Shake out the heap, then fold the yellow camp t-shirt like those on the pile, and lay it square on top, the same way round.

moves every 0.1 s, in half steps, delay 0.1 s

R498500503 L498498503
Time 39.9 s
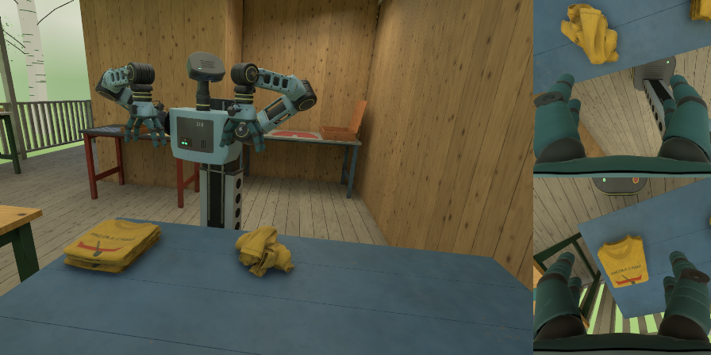C517 R395547493500600500592500461112t519434631i519566631m481566631r481434631e342504548 L480543479500600500408500540112t519566631i519434631m481434631r481566631e532501534

B500503501
B500510505
R502498501 L503500502 B500519511
B501528516
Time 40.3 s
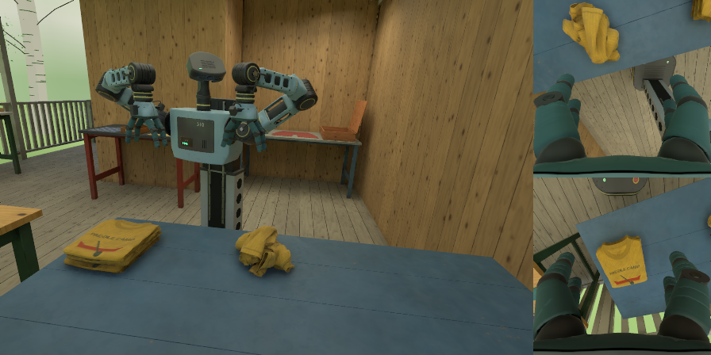C517 R397547492500600500592500461112t519434631i519566631m481566631r481434631e344504546 L483543479500600500408500539112t519566631i519434631m481434631r481566631e534501534

B501537521
B500545525
B500550528
B500554530
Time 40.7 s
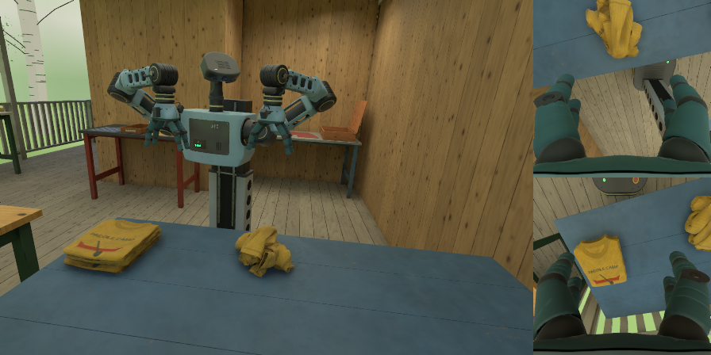C517 R421547483500600500595500468112t519434631i519566631m481566631r481434631e361504535 L507543476500600500405500532112t519566631i519434631m481434631r481566631e552502534

B500557531
B500558532
B500558532
B500556531
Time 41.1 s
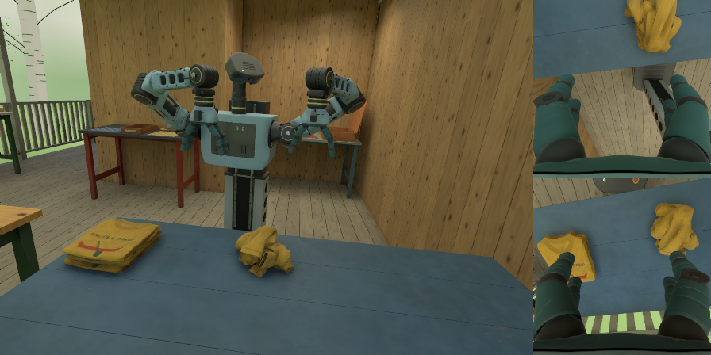C517 R455547473500600500597500477112t519434631i519566631m481566631r481434631e389504519 L542543474500600500403500523112t519566631i519434631m481434631r481566631e580502537

B500551528
B500546525
B500539522
B500532518
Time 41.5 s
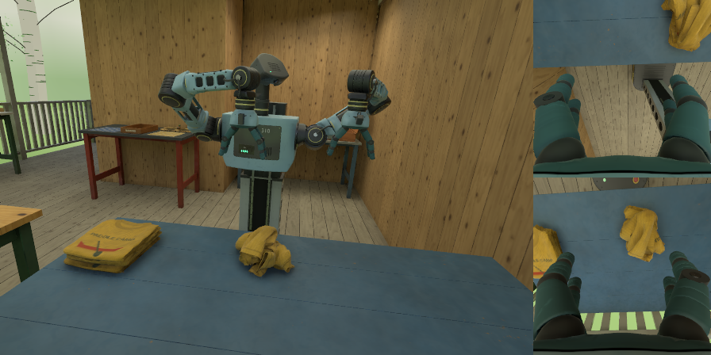C517 R485547467500600500599500485112t519434631i519566631m481566631r481434631e417504507 L572543476500600500401500515112t519566631i519434631m481434631r481566631e605501541

R495500504 B500523513
B500513507
hold
hold
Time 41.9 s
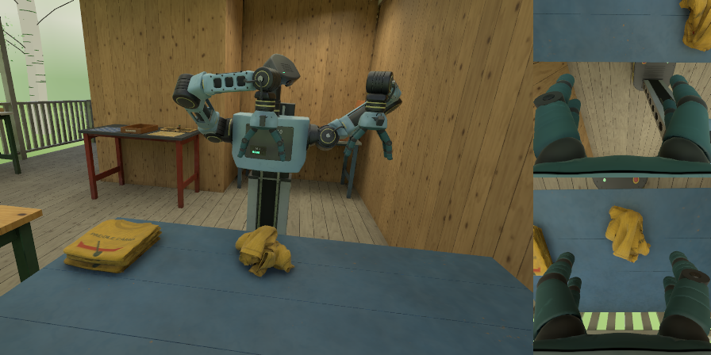C517 R498547465500600500599500489112t519434631i519566631m481566631r481434631e430504502 L584543477500600500401499511112t519566631i519434631m481434631r481566631e616501544

hold
hold
hold
hold
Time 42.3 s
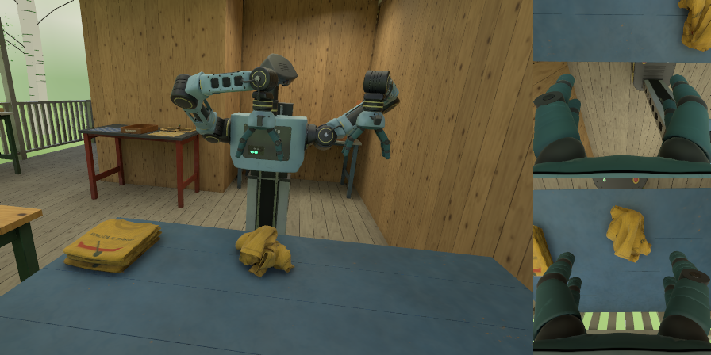C517 R496547466500600500599500489112t519434631i519566631m481566631r481434631e430504502 L582543477500600500401500511112t519566631i519434631m481434631r481566631e616502544

hold
hold
hold
hold
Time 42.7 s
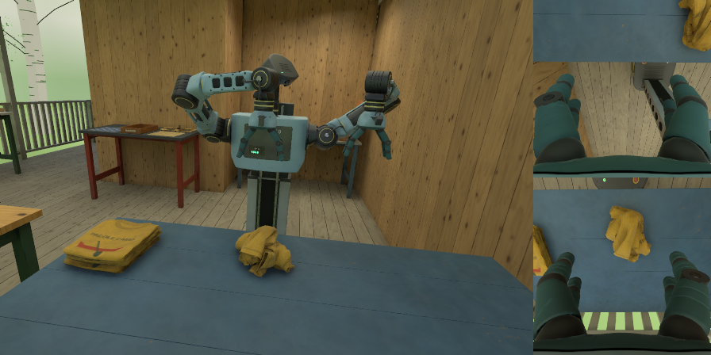C517 R496547466500600500599500489112t519434631i519566631m481566631r481434631e430504502 L582543477500600500401500511112t519566631i519434631m481434631r481566631e616502544

hold
R480498508500506497500
R455498512502514494500
R425496521502522490500
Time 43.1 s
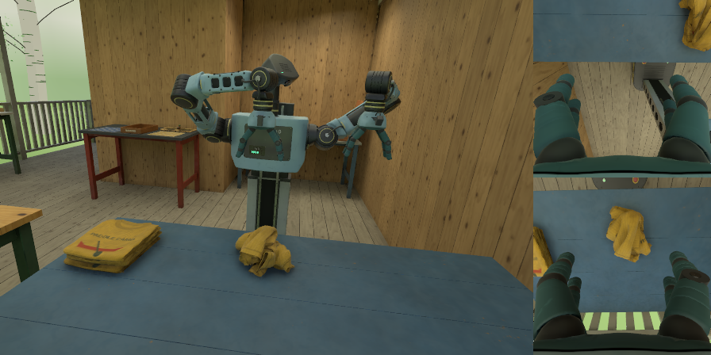C517 R495547466501600500599499487112t519434631i519566631m481566631r481434631e429504502 L583543477500600500401500511112t519566631i519434631m481434631r481566631e616502544

R405494524502530487500e403510537
R397494528503534485500e395512549
R397494528503536485500e401516555
R402494529505536486500e407524557
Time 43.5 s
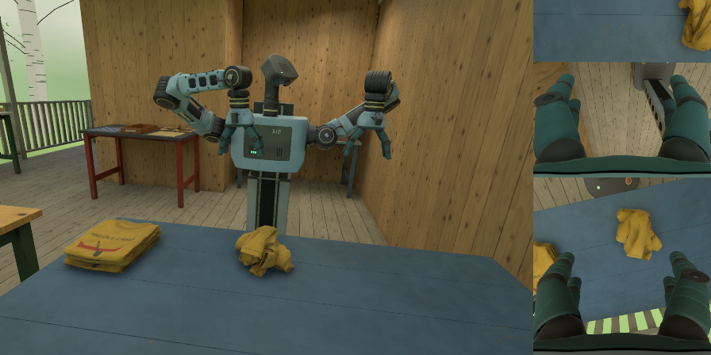C517 R479546470509600500595491469112t519434631i519566631m481566631r481434631e412506508 L582543477500600500401500511112t519566631i519434631m481434631r481566631e616502544

R406496527505536486500e414528560
R411496526505534486500e423530561
R416496527505534486500e431532564
R423498527505536486500
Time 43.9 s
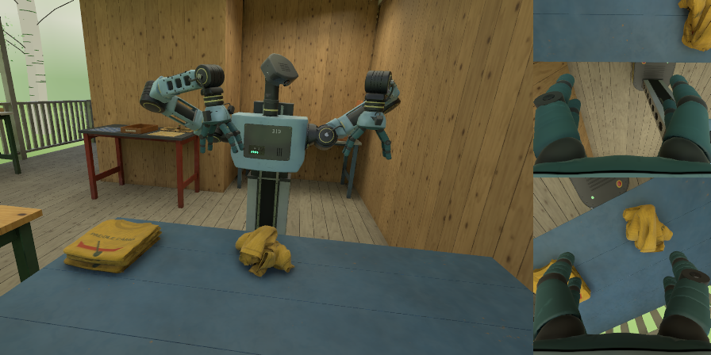C517 R462545474519598499584483449112t519434631i519566631m481566631r481434631e396510520 L583543477500600500401500511112t519566631i519434631m481434631r481566631e617502544

R428498526505536486500
R435498523507532483500
R438500523509530480500
R441500522513528478500
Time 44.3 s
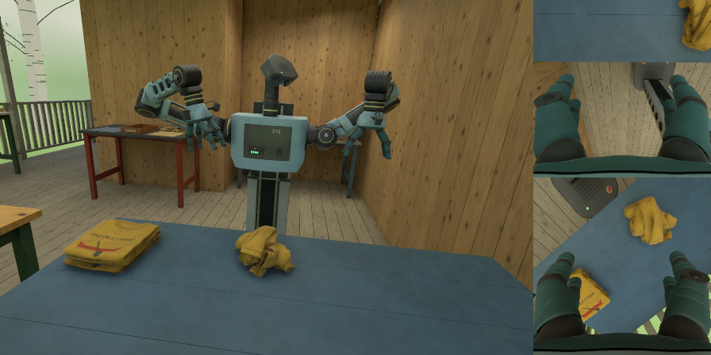C517 R450545478529596497569477431112t519434631i519566631m481566631r481434631e386517531 L582543477500600500401500511112t519566631i519434631m481434631r481566631e616502544

R444500522513528478500
R446500521513528478500
R449500521513528478500
R452500520513528478500
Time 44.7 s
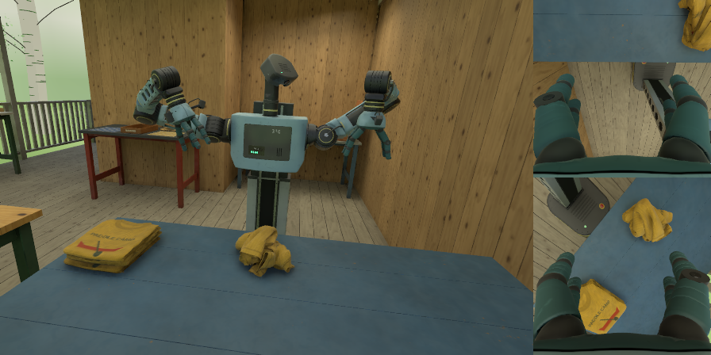C517 R440545482542591498552474419112t519434631i519566631m481566631r481434631e379525541 L582543477500600500401500511112t519566631i519434631m481434631r481566631e616502544

R455500520512528476500
R459500520510528478500
R464500521512528479500
R470500518512524479500
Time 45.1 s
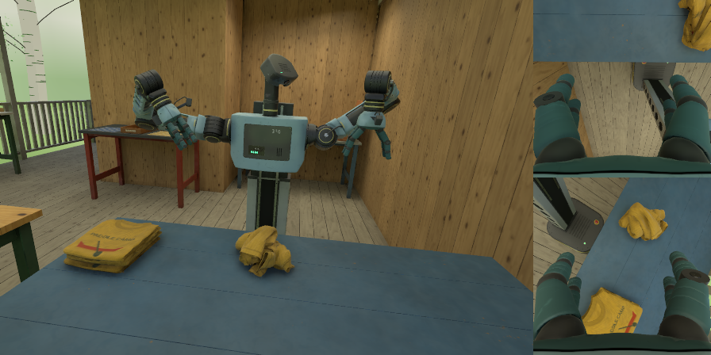C517 R432545485554584496533474409112t519434631i519566631m481566631r481434631e376532550 L582543477500600500401500511112t519566631i519434631m481434631r481566631e616502544

R477500516511522481500
R484500513508518486500
R489500509504512491500
R495500507503506495500
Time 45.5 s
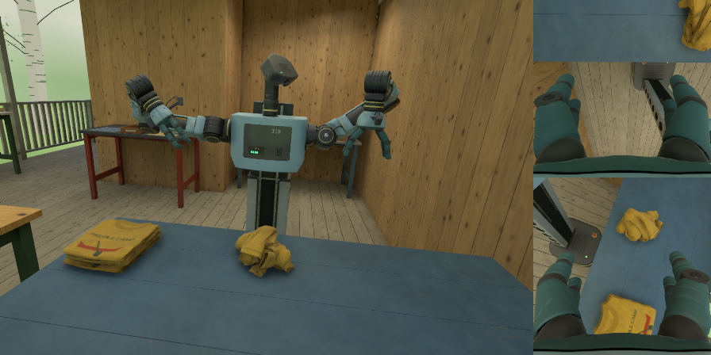C517 R428545488563577493517477404112t519434631i519566631m481566631r481434631e375537556 L582543477500600500401500511112t519566631i519434631m481434631r481566631e616502544

hold
R500500503
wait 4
R500498503
hold
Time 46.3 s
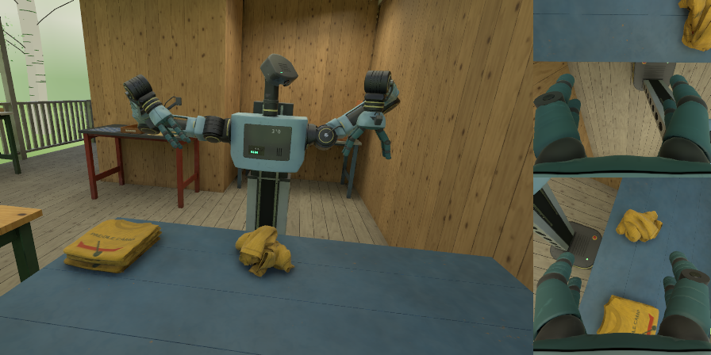C517 R428545488564577493516478404112t519434631i519566631m481566631r481434631e375538558 L582543477500600500401500511112t519566631i519434631m481434631r481566631e616502544

R502498504
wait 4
L503502500499500502500
L506506492497498508500
L510514482494498515500
L513524470490498525500
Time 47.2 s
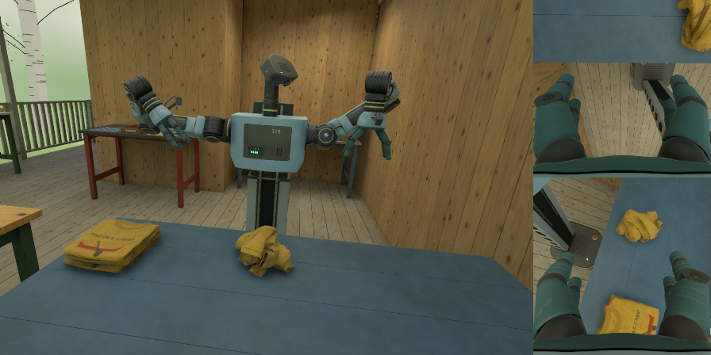C517 R428545488564577493516478404112t519434631i519566631m481566631r481434631e375538558 L582543476498600500401498511112t519566631i519434631m481434631r481566631e617502544

L515536457487498532500
L513550443486496541500e544586479
L505564430485496546500e545606468
L488578419483498549500e538620456
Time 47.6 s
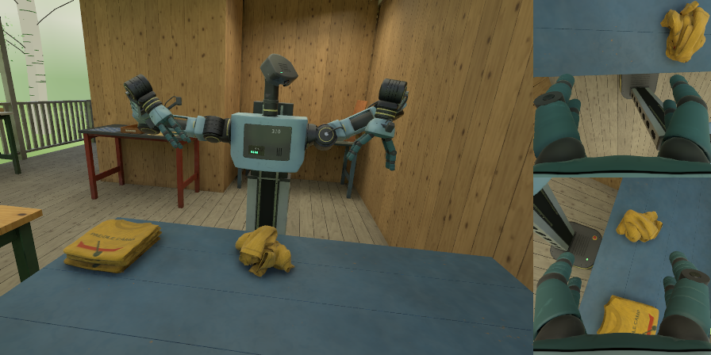C517 R428545488564577493516478404112t519434631i519566631m481566631r481434631e375538558 L584549469479598493402480510112t519566631i519434631m481434631r481566631e623513542

L466592408483502552500e527634443
L437604402483506552500
L400610399485510550500e492640414
L362612404486514544500e468630399
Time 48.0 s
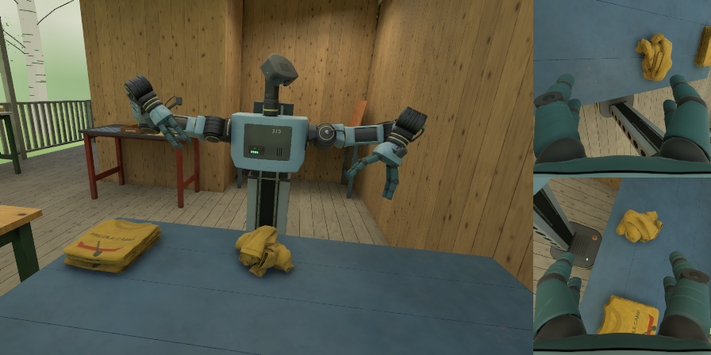C517 R428545488564577493516478404112t519434631i519566631m481566631r481434631e375538558 L579565453450585485414451514112t519566631i519434631m481434631r481566631e628536532

L336608417498514535500e444616385
L325606436519512518500e420594374
L322600459536510498500e398566366
L323588477539510476500e382530364
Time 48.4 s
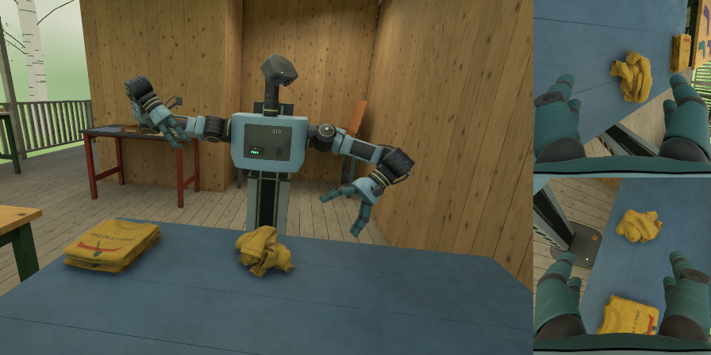C517 R428545488564577493516478404112t519434631i519566631m481566631r481434631e375538558 L552585437430571491429433520112t519566631i519434631m481434631r481566631e620559512

L332572490534510458500e371496371
L351556496522508444500e368474389
L377538497509506438500e367454405
L407522494497502434500e375444427
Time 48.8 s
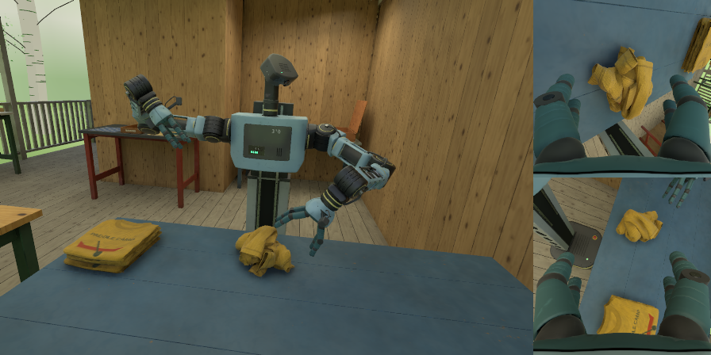C517 R428545488564577493516478404112t519434631i519566631m481566631r481434631e375538558 L522600434446583513417445511112t519566631i519434631m481434631r481566631e597561489

L432508489489500436500e384438446
L455496484483496444500e398440461
L471488482482496453500e417448476
L484486484481496465500e441456486
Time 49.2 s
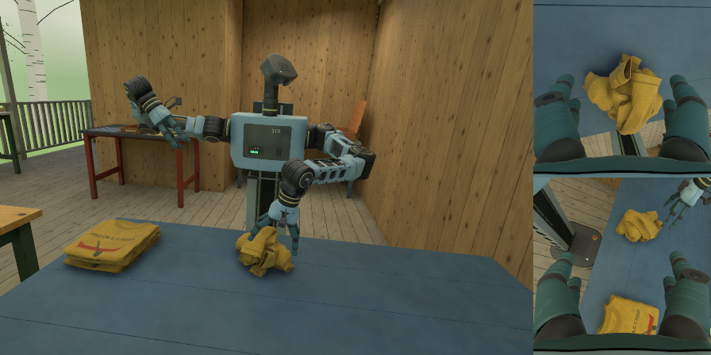C517 R428545488564577493516478404112t519434631i519566631m481566631r481434631e375538558 L509603432482598510403481513112t519566631i519434631m481434631r481566631e576551478

L494488488486496475500
L497492493
L500494497496498495500
L502498501
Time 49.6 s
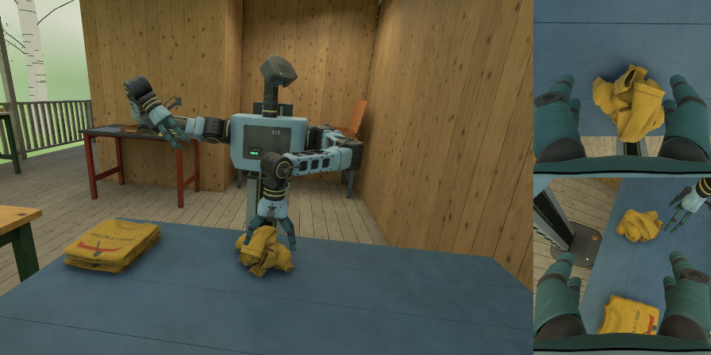C517 R428545488564577493516478404112t519434631i519566631m481566631r481434631e375539558 L506601429500600501401499511112t519566631i519434631m481434631r481566631e568545476

hold
hold
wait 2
L505498503
hold
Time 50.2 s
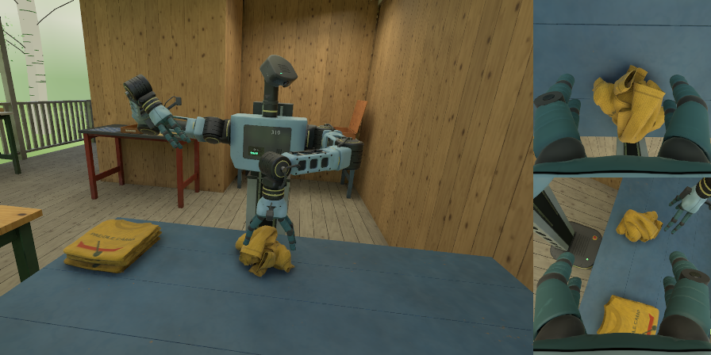C517 R428545488564577493516478404112t519434631i519566631m481566631r481434631e375539558 L506601429500600500401500511112t519566631i519434631m481434631r481566631e567544476

hold
hold
Lt500499500i500501500m500501500r500499500
L505502503t500488500i500512500m500512500r500488500
L508504506503500500500
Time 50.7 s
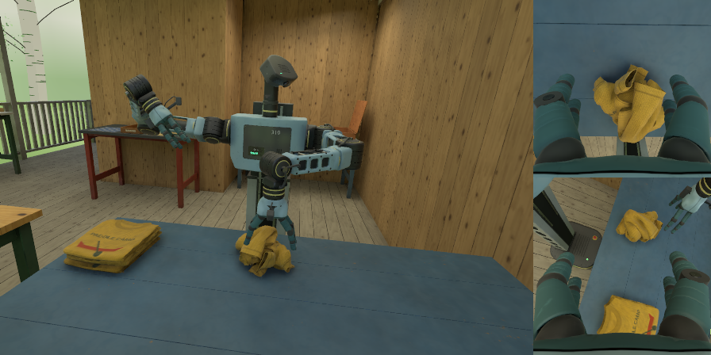C517 R428545488564577493516478404112t519434631i519566631m481566631r481434631e375539558 L507601429500600500401500511112t519565631i519435631m481435631r481565631e568544476

L511508508506500499500t500489500i500511500m500511500r500489500
L513512509507500500500t500489499i500511499m500511499r500489499
L515514510510500500500t500489500i500511500m500511500r500489500
L516514511510500500500t500489500i500511500m500511500r500489500
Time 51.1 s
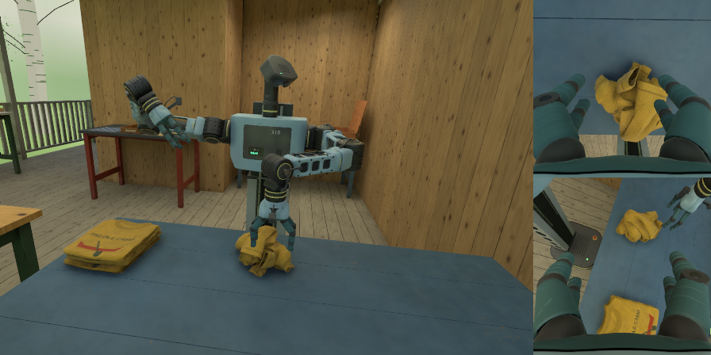C517 R428545488564577493516478404112t519434631i519566631m481566631r481434631e375539558 L508603430501600504401500511084t519550631i519449631m481449631r481551631e568545476

L516512511510500500500t500488500i500512500m500512500r500488500
L516512511510500500500t500488500i500512500m500512500r500489500
L515514510508500499500t500488500i500511500m500512500r500489500
L515514510508500499500t500490500i500512500m500512500r500488500
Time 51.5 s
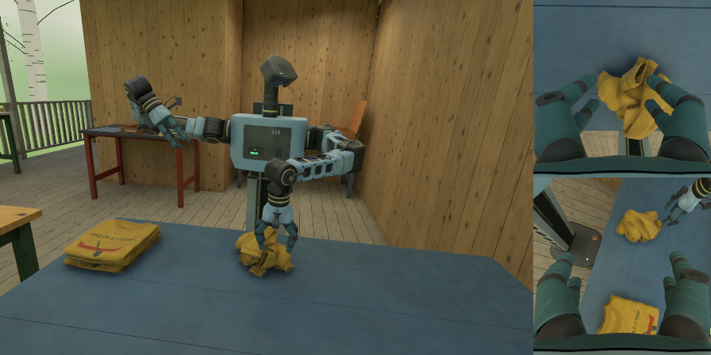C517 R428545488564577493516478404112t519434631i519566631m481566631r481434631e375539558 L511605432501599510401500511057t519535631i519462631m481462631r481538631e569547476

L515514510508500499500t500495500i500505500m500505500r500494500
L518514510510500500500t500497500i500505500m500505500r500495500
L518514510510500500500t500497499i500505499m500505499r500495499
L516514511510502500500t500489497i500516496m500517496r500484496
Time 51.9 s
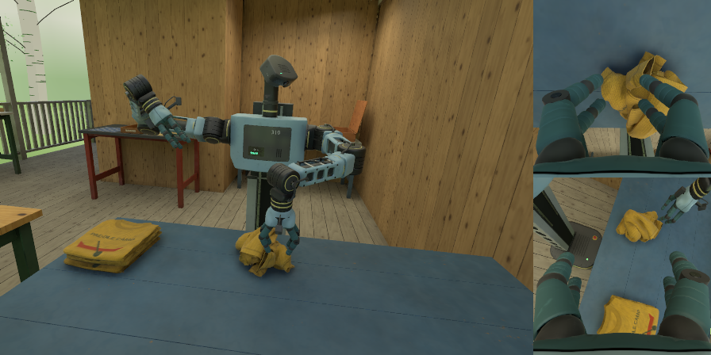C517 R428545488564577493516478404112t519434631i519566631m481566631r481434631e375539558 L514608434502599516401500511042t519528631i519470631m481470631r481530631e570549476

L515514510508502499500t500496499i500506499m500506499r500494499
L515514510508500499500t500502501i500499501m500499501r500501501
L515514510508500499500i500494502r500506502
L516514511510500500500i500495501r500505501
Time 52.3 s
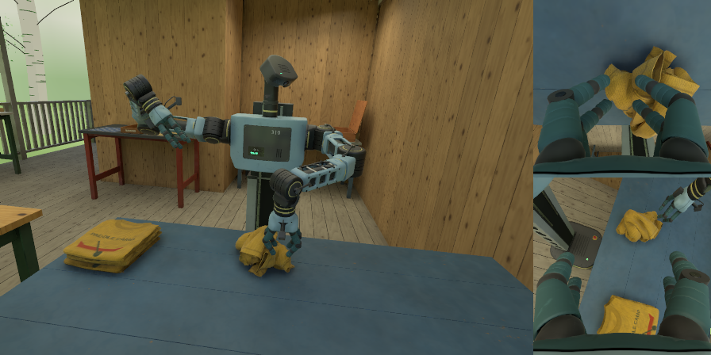C517 R428545488564577493516478404112t519434631i519566631m481566631r481434631e375539558 L516611435503598521401500512032t519524630i519476630m481477630r481524630e570550476

L516514511510500500500m500497500
L515512510510500500500
L514512508508500499500
L513510509507500500500
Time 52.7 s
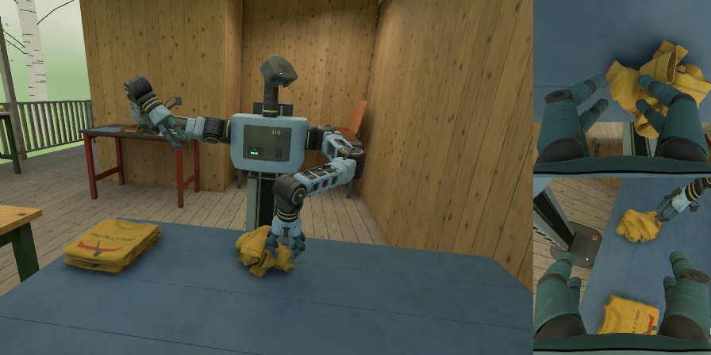C517 R428545488564577493516478404112t519434631i519566631m481566631r481434631e375539558 L518614437503596527401500512038t519527631i519473631m481473631r481527631e570552476

L511508508506500499500
L508506506
hold
hold
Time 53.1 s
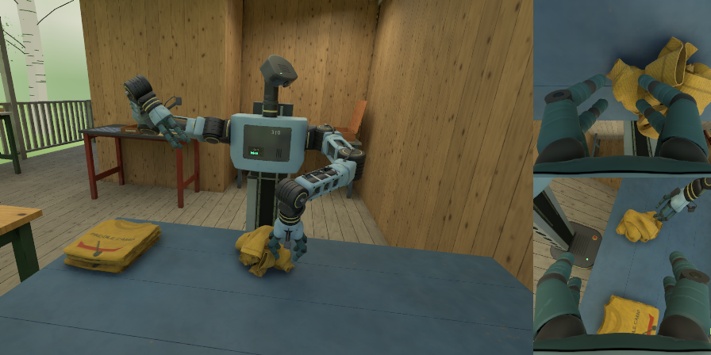C517 R428545488564577493516478404112t519434631i519566631m481566631r481434631e375539558 L520615438503595530401500512038t519527631i519473631m481473631r481527631e571553477

L503500502
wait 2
L502502504
L503508507
L504516508
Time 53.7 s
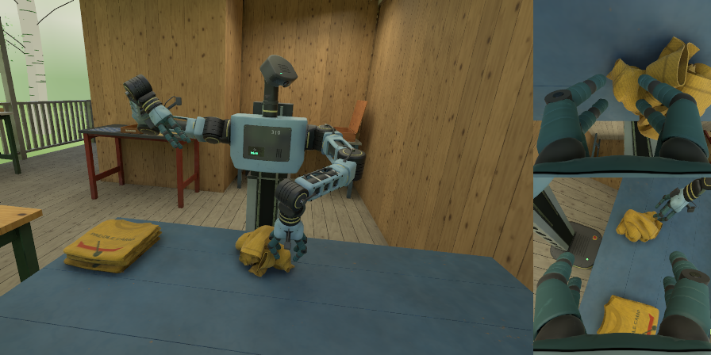C517 R428545488564577493516478404112t519434631i519566631m481566631r481434631e375539558 L520616438504595530401500512038t519527631i519473631m481473631r481527631e571553477

L503520509
L503522509
L502522511
L503522509
